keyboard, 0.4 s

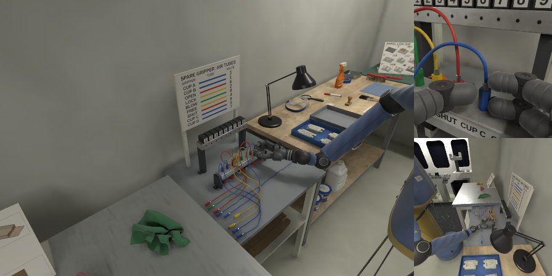R 220 830 1137, -89 4 45, 45 -2 89, 10, tips 0 -17 158, 15 14 159, -15 16 160. Base. Camera 941, -4 54 84, 100 7 0

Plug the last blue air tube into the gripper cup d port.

> d49 r16 s15 i1 q2 l8 z5
